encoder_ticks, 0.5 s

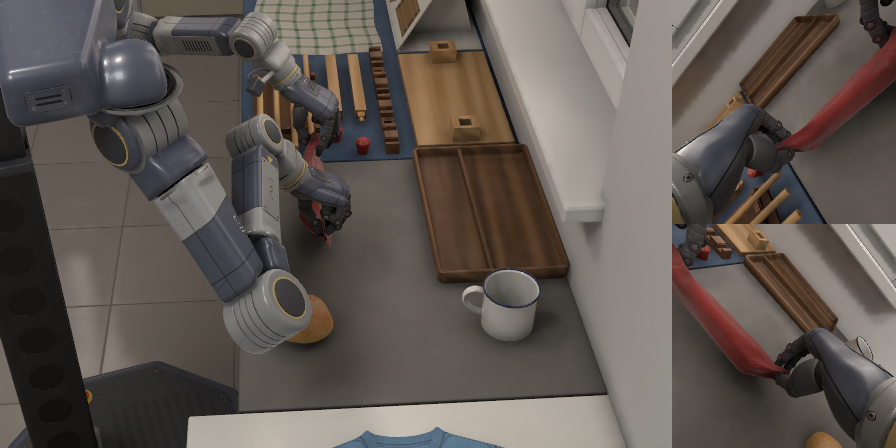R joints 56 47 -110 127 9 -91 70, 374 -109 61, 0 0 -100, 100 -1 0, 0, tips 16 38 123, 24 53 125, 6 51 124, -10 43 56, -22 42 51. L joints 61 46 -93 114 37 -69 18, 437 113 62, 0 0 -100, -86 51 0, 0, tips 17 -38 123, 24 -52 126, 6 -51 125, -10 -43 56, -22 -42 51. Torso joints 531. Base. Camera -55 -1379 1155, 26 73 -63, 94 -34 0
2682,2582,802,3490,2155,1018,2847,0,16,38,123,24,53,125,6,51,124,-10,43,56,-22,42,51,2745,2572,986,3346,2463,1263,2258,0,17,-38,123,24,-52,126,6,-51,125,-10,-43,56,-22,-42,51,531,0,0,2048

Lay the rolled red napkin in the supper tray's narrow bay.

2686,2595,831,3475,2183,1035,2824,0,16,50,119,22,44,122,6,46,122,-10,44,56,-21,41,51,2703,2587,1012,3321,2474,1264,2268,0,17,-54,117,22,-43,122,6,-43,121,-10,-43,56,-21,-41,51,530,0,0,2048
